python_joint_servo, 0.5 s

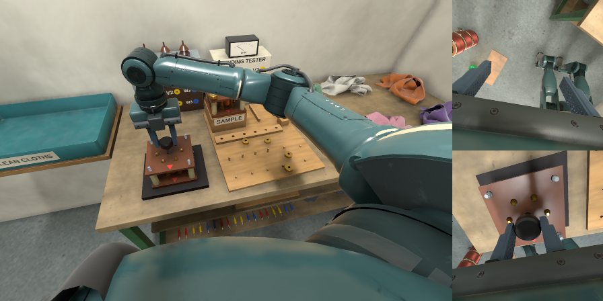R joints 77 21 -74 83 77 -99 75, 509 -79 139, 0 1 -100, -29 -96 -1, 38. L joints 0 115 17 117 120 -93 32, 332 365 313, 0 0 -100, 0 -100 0, 110. Torso joints 387. Base. Head -30 48. Camera 98 -39 514, 58 -34 -74, -50 -87 0
right.servo_j([1.351, 0.375, -1.295, 1.447, 1.349, -1.728, 1.317])
right.gripper.move(0.038)
left.servo_j([0.005, 2.000, 0.298, 2.049, 2.088, -1.619, 0.557])
left.gripper.move(0.110)
torso.move(0.387)
base.move(0.000, 0.000, 0.000)
head.move(-0.522, 0.832)

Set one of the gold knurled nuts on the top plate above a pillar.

right.servo_j([1.365, 0.368, -1.291, 1.441, 1.359, -1.749, 1.318])
right.gripper.move(0.052)
left.servo_j([0.006, 1.999, 0.296, 2.050, 2.087, -1.619, 0.558])
